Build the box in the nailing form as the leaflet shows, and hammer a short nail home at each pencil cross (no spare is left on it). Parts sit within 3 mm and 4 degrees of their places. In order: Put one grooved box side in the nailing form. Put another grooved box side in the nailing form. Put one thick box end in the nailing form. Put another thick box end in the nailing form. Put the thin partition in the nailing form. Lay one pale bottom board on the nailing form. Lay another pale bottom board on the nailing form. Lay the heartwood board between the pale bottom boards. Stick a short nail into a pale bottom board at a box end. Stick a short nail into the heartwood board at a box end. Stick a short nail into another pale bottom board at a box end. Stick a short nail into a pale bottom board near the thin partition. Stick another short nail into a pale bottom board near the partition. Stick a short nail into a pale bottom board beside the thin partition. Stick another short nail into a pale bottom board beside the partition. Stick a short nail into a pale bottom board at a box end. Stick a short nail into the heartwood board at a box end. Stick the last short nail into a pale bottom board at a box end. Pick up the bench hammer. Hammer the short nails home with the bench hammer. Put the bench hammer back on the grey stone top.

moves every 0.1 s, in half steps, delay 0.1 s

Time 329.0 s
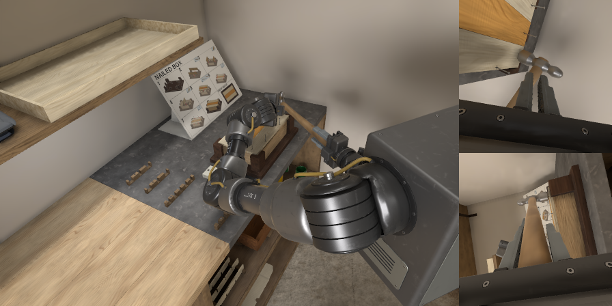C538 R561665481454496589498600503033e651686418 L532655513531544584515410541010e487648400

R496516502492500496500e496498500
R481698529443500472500e507508480
R489656523457502480500e509508482
R508466496512502507500e502498504
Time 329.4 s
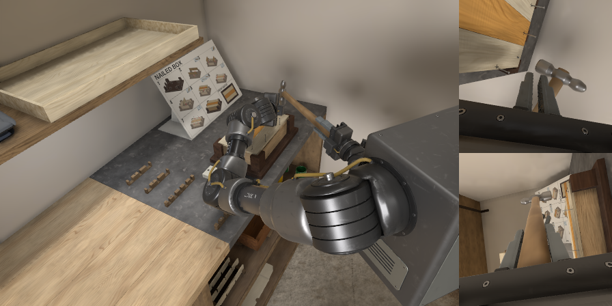C538 R561661480454498589499600502032e650685418 L532655512531544584515410541010e487648400

R519350477535500514500
R515342477537500516500
R496518502492500496500e498500500
R481700529443500472500e507510482
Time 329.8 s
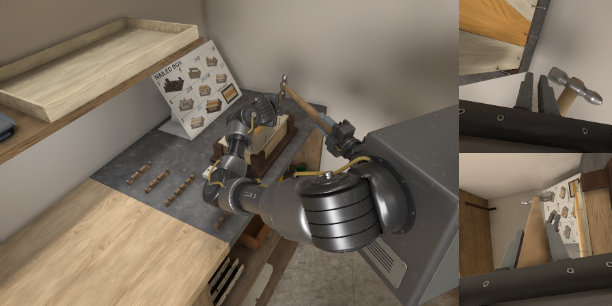C538 R563645478455480587491598518032e649684420 L532655513531544584515410542010e487648400

R489658525457500480500e511510483
R508466498512500505500e504500504
R519350477535500516500e491492518
R517340475537502518500e485488523
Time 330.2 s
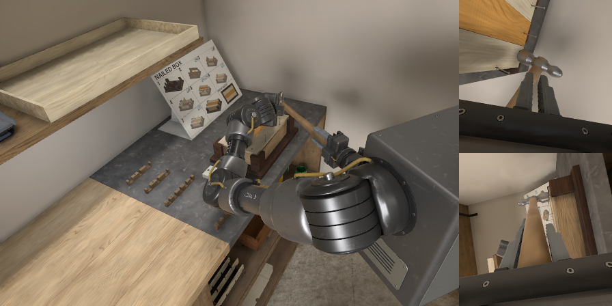C538 R561662481454493588497600506032e651686419 L532655513531544584515410541010e487648400

R496520502490500496500e496500498
R481700529443500472500e507508480
R489660525457500478500
R508466498512500505500
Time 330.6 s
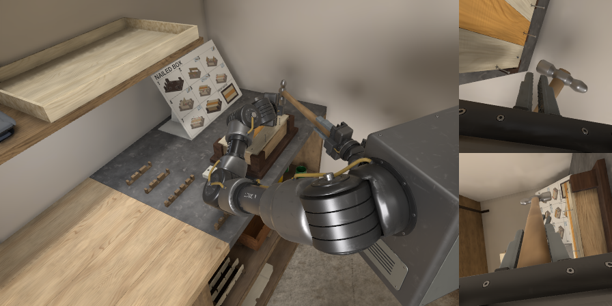C538 R561661480454498589499600502032e650685419 L532655512531544584515410541010e487648400

R519352477533500515500
R517342475537502518500e485490523
R496518502492500496500e496500502
R481698529443500472500e509508484
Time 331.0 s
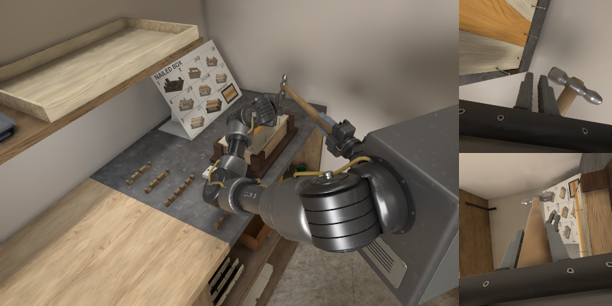C538 R563646478455479587491598519032e650684421 L532655513531544584515410542010e487648400

R489660525457500480500e511508481
R508466496512502507500e504498504
R519352475535500514500e491492516
R519314471545500520500e483488527
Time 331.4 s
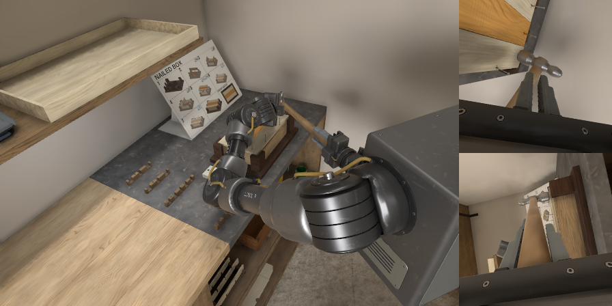C538 R561662481454493588497600506032e652685419 L532655513531544584515410541010e487648400

R515366477537500518500e489488523
R507440488
hold
hold
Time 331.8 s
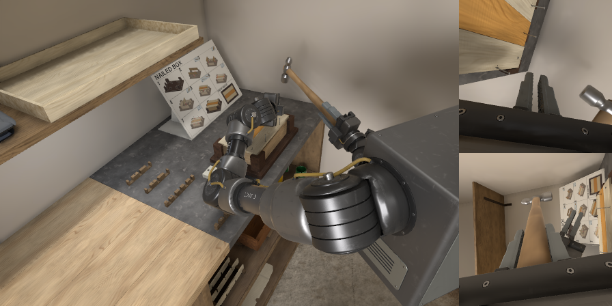C538 R564637477456472585488596525032e649683423 L532655513531544584515410541010e487648400

hold
R496494496506502502500
R490520500498502500500
R477646521461502482500e499512472
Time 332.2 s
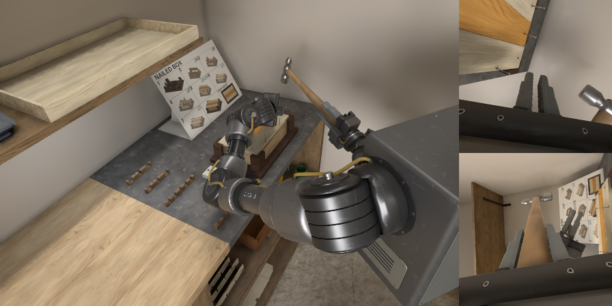C538 R564638477456472585488596525032e649684423 L532655513531544584515410541010e487648400

R472756539430500467500e513516467
R489662523457500478500e511510481
R510460494516502507500e504498504
R519346475535500516500e491490518
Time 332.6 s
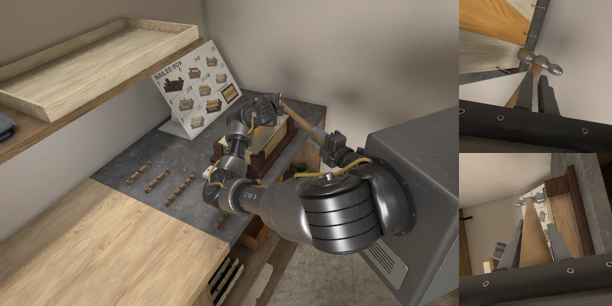C538 R560667481455498589499600502037e650686418 L532655513531544584515410541010e487648400

R517340475537500518500e485488523
R496514502492500496500e498500500
R481696529443500472500e507510480
R489654525457500480500e509510482
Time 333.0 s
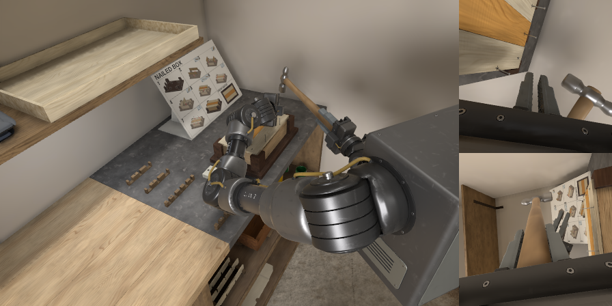C538 R562644478456478587490598520032e648684421 L532655513531544584515410541010e487648400

R508466498512500505500e502500504
R519350475535500514500e491492518
R517340473537502518500e485488523
R498516500492500496500e496498498
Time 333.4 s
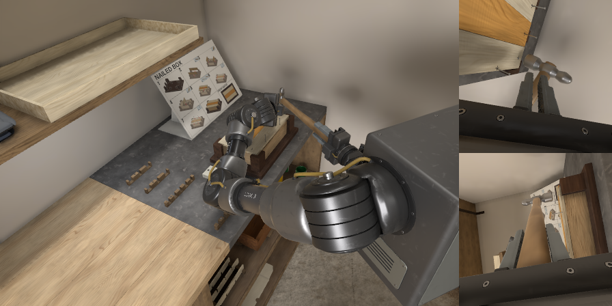C538 R562654480455487588495599512032e649685420 L532656513531544584515410542010e487648400

R481696529445500472500e507510480
R489654523457500480500e511510481
R508460496514500507500e502498504
R519348477535500516500e493490518
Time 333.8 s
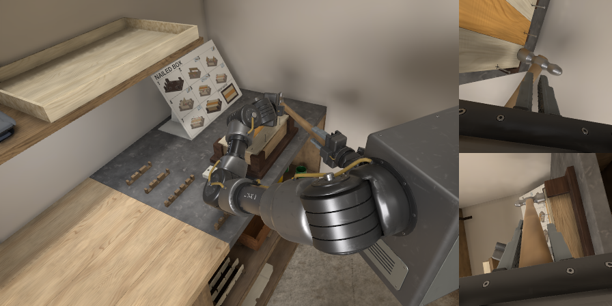C538 R560666481455498589499600502036e650685419 L532655513531544584515410541010e487648400

R517338475539502518500e485488523
R496516502492500496500e496500498
R481698529443500472500e509510480
R489658523457500480500
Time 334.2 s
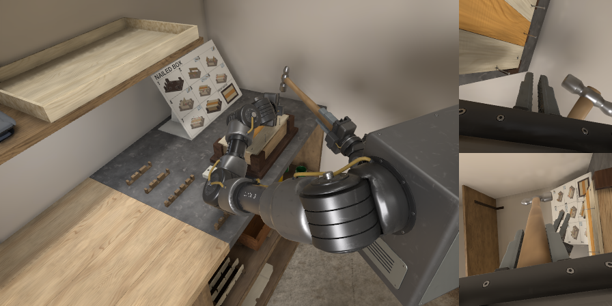C538 R562647478456481588492598517032e648684421 L532655513531544584515410541010e487648400

R508466496512500507500
R519350475535500514500
R517338475537500518500e485488525
R496516502492500496500e496498504
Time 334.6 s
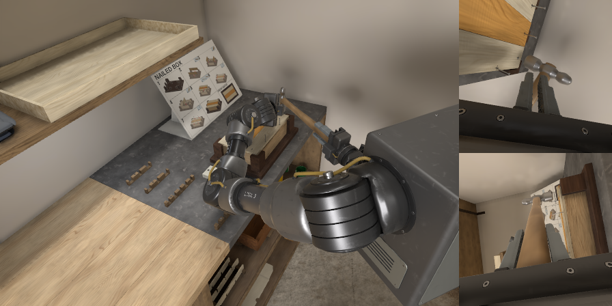C538 R562654480455487588495599512032e650685420 L532656513531544584515410542010e487648400

R481698531443500472500e507508484
R489660525457502478500e509510482
R508464496512502507500e502498504
R519350475535500516500e491492518
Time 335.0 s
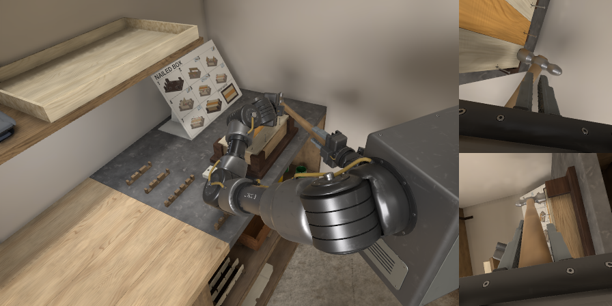C538 R560666481455497589499600502036e650685419 L532655513531544584515410541010e487648400

R517340475537500518500e487490523
R496518502492500496500e498500498
R481698529443500472500e507510478
R489656523457500478500e511510481
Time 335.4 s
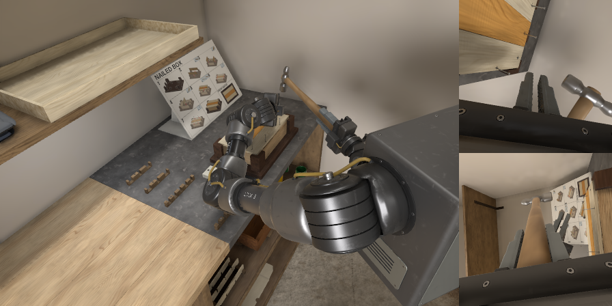C538 R562647478456481588492598517032e648684422 L532655513531544584515410541010e487648400

R508464498512500505500e502498504
R519350477535500516500e491492518
R519314471545502522500e483486527
R515366475535500518500e487488523
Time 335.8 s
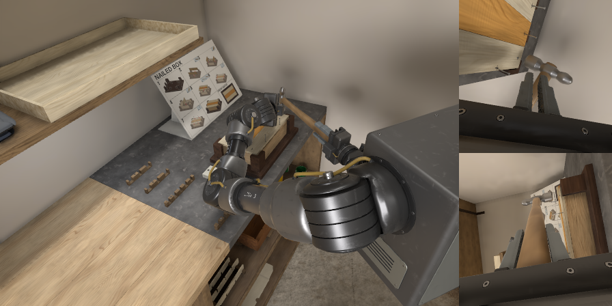C538 R562654480455487588495599512032e650684421 L532656513531544584515410542010e487648400

R505442488e495494512
R502490498e502498504
hold
hold
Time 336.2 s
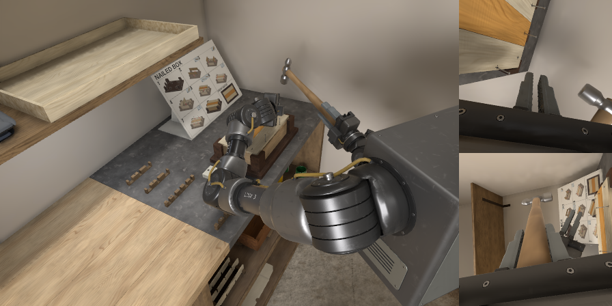C538 R564638477456473586488596524032e648683423 L532655513531544584515410541010e487648400

R481648523463502482500
R470762541430502465500e504518464
R483686527453504474500e505512474
R506460494514502507500e498496506
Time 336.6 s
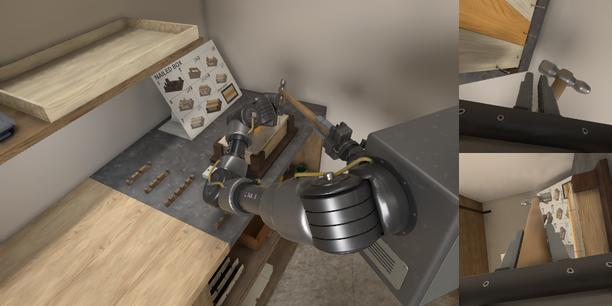C538 R560662480455498589499600502032e648685419 L532655513531544584515410541010e487648400

R519348473535500516500e490500496
R517336473537500518500e486502497
R498516502490500496500e495508480
R479700529443500472500e503512474
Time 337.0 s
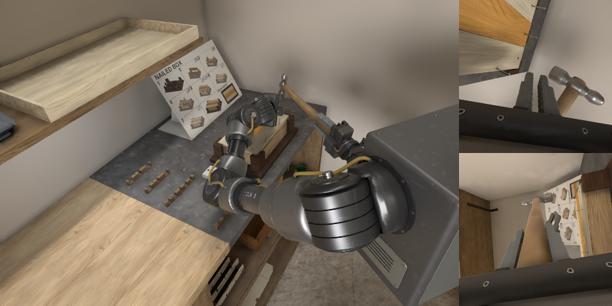C538 R562646478457478588491598520032e648685419 L532656513531544584515410542010e487648400

R489658525457502478500
R508462496512500505500
R519348475535500516500
R517338473539500518500e487488525
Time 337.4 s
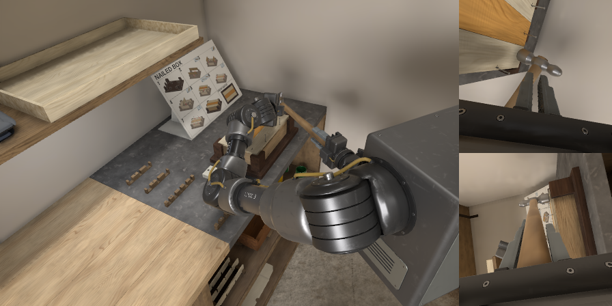C538 R561663481456493589498600506032e649686416 L532655513531544584515410541010e487648400

R496518502492500496500e496498502
R479700531443500472500e505506482
R489660525455500480500e507508480
R508462496512500507500e502498504
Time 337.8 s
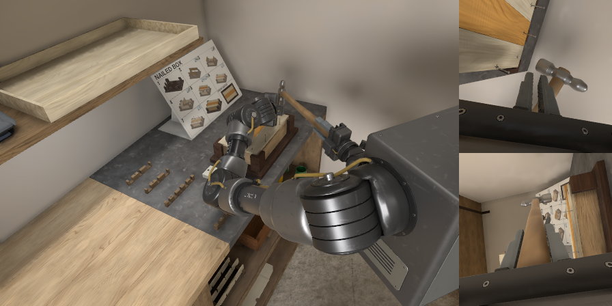C538 R560662481456498590500600503032e648686416 L532655512531544584515410541010e487648400

R519350475535500514500e491492518
R517338473539502518500e485490523
R496516500492500496500e496500498
R481696531443500474500e505508480
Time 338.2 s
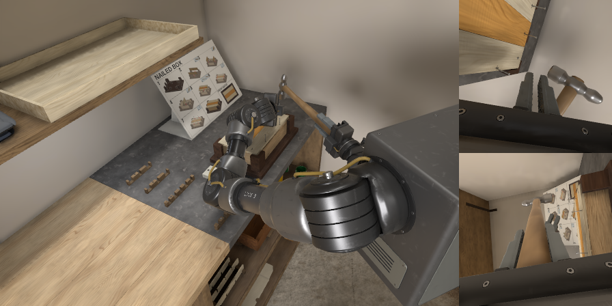C538 R562646478457479588491598519032e648685418 L532655513531544584515410541010e487648400

R487658525455500478500
R506466496512500505500
R519350473537500516500
R519340473539502518500e487490525
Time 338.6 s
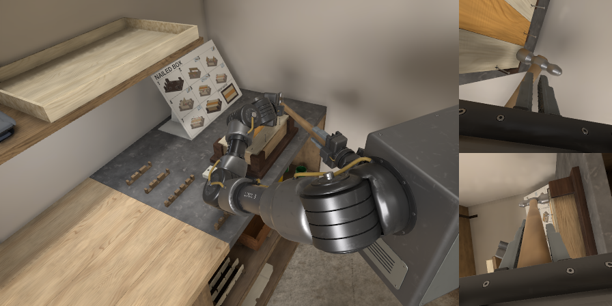C538 R561662481456493589498600506032e649686416 L532655513531544584515410541010e487648400

R498516502492500496500e496498502
R479698531443500472500e505508484
R487656525457500480500
R508464496512500507500
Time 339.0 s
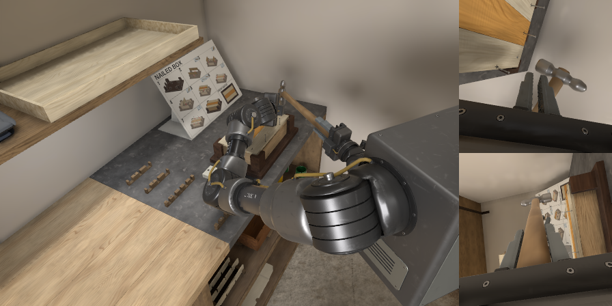C538 R561662480456497590500600503032e648686417 L532655512531544584515410541010e487648400

R519350475535500516500
R517340473539502518500e487488525
R496518502492500496500e496498502
R479698531443500472500e507508482
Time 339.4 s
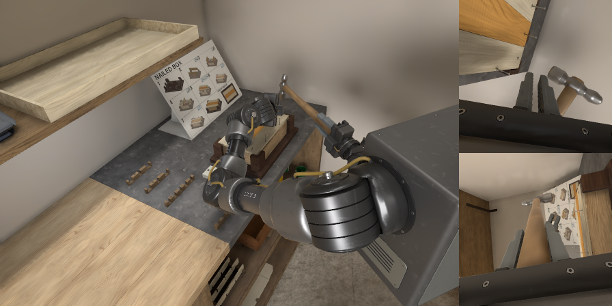C538 R563646478457479588491598519032e648685418 L532655513531544584515410541010e487648400

R489658525457500480500e509510482
R508462496512500507500e502498504
R519350475535500516500e493492518
R521314469545500522500e485486529
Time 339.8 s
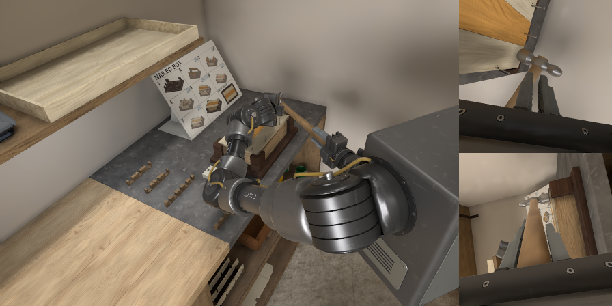C538 R561663481456493589497600506032e649686417 L532655513531544584515410541010e487648400

R515366475537500516500
R505442488
R500490498
R500496500
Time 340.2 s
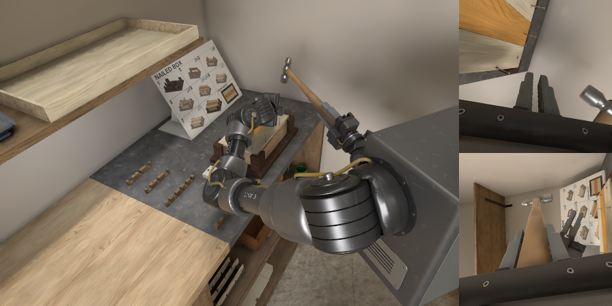C538 R564638477457471586488596526032e647684421 L532655513531544584515410541010e487648400

hold
R491576512482502493500
R474720535439502473500e504514466
R477728533437502471500e509512470
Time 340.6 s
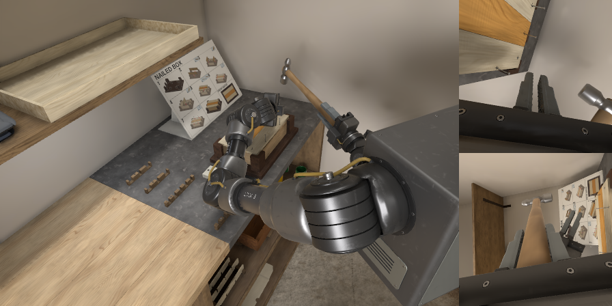C538 R563641477457475587489597522032e647685420 L532655513531544584515410541010e487648400

R500562508488500495500e514502497
R521400485527498511500e511496516
R527318475543498520500e501488532
R514410489519498511500e501492518
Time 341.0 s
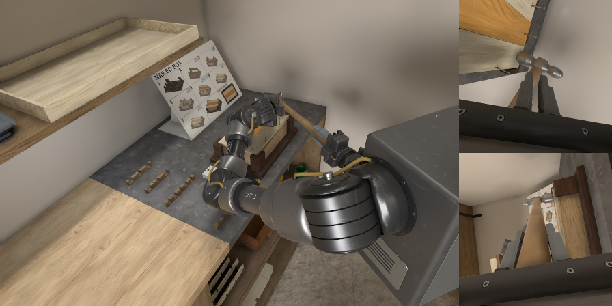C538 R561659480456491589496600508032e649686417 L532656513531544584515410542010e487648400

R487628519461498482500e508504490
R479702529445500472500e511512477
R498564510486502493500e508504494
R515400485527500511500
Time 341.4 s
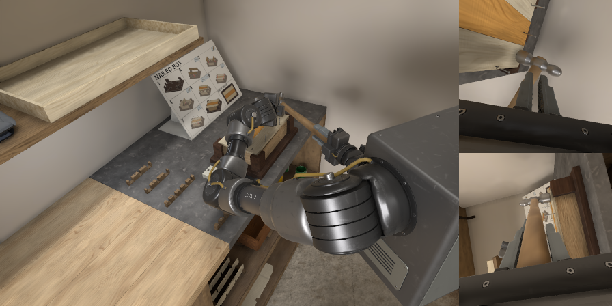C538 R561665481455499589498600501034e650686418 L532655512531544584515410541010e487648400

R523320473543500520500
R509408488521500511500
R485628517463500482500e501506488
R479704529445500470500e507510482
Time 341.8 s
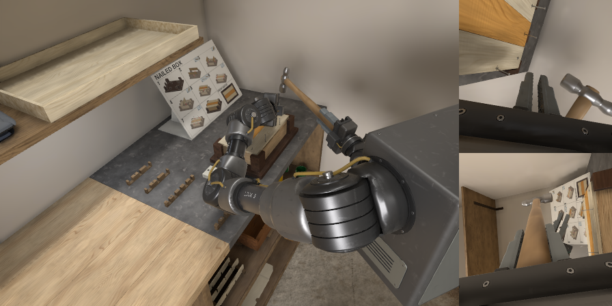C538 R564644478456478587489598519032e649685420 L532655513531544584515410541010e487648400

R496564510486500493500e508502498
R515400485527500511500e501494512
R523320473543500520500e489488525
R509410486521500511500e491494512
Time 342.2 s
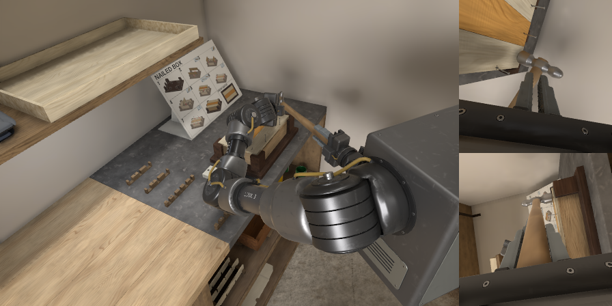C538 R562659480455491589496600508032e651686418 L532655513531544584515410541010e487648400

R483628517461500482500e501506488
R479704529445500472500
R498560510486500493500
R517398483527500511500
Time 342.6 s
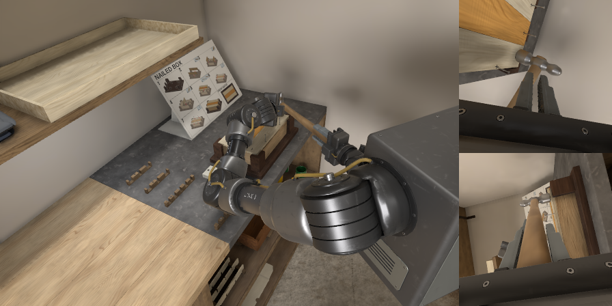C538 R561665481455499589498600501034e650686418 L532655512531544584515410541010e487648400

R521320473543500522500e487488527
R507410488521500511500e491492516
R483630519461500482500e502504490
R479702529445500470500e507510478
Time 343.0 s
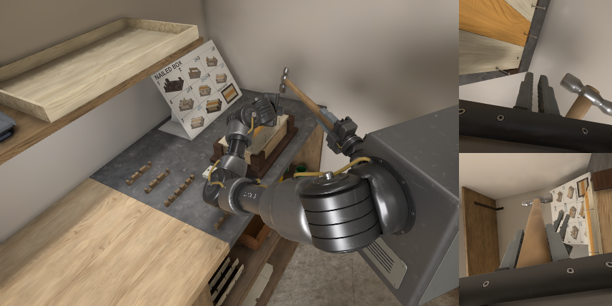C538 R563644478456478587489598519032e649684421 L532655513531544584515410541010e487648400

R498560508486502493500e506504492
R517398483527500511500e501494512
R523316471543500522500e489488525
R519326473543500522500e487486529
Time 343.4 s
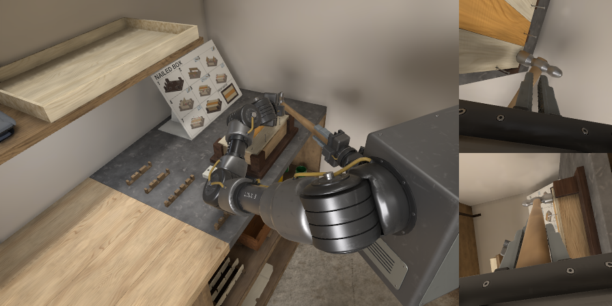C538 R562663481455494589497600506032e651685419 L532655513531544584515410541010e487648400

R511400479529500515500
hold
hold
hold
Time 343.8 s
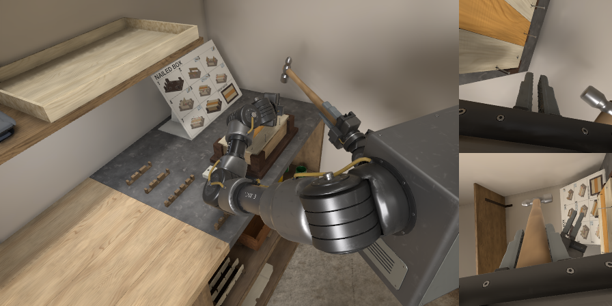C538 R564637477457471586487596525032e649684422 L532655513531544584515410541010e487648400

R486492509504502502500 L479492513
R471490521 L455486526
R450488538500502500500 L438492537
R438488547500502500500 L439506533500498500500
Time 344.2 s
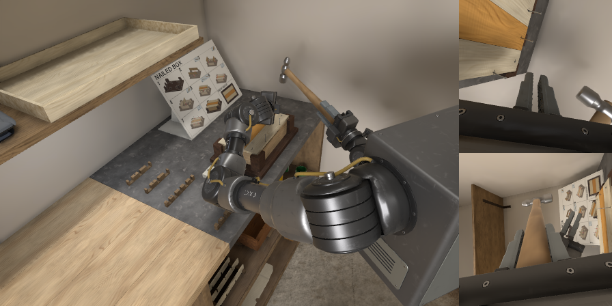C538 R562637479457473586488596524032e645683423 L529654515531544584515410541010e486646401

R442488543498502500500 L461508522
R457488530
R477490515504500502500
L502498498
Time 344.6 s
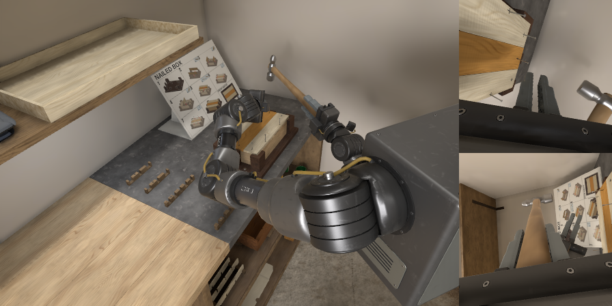C538 R551636487458477588490597520032e635679426 L520655520531544584515410541010e485642403

hold
hold
L500498498
R500548498490500494500e510506494
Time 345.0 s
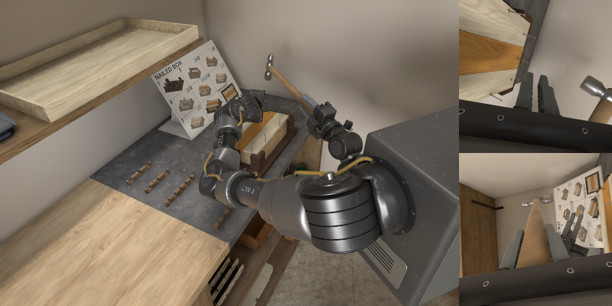C538 R550636488458477588490597520032e634678427 L521655520531544584515410541010e485643403

R500642498461500480500e515520469
R500650498459500478500
R502540498494500496500
R502424502529500513500
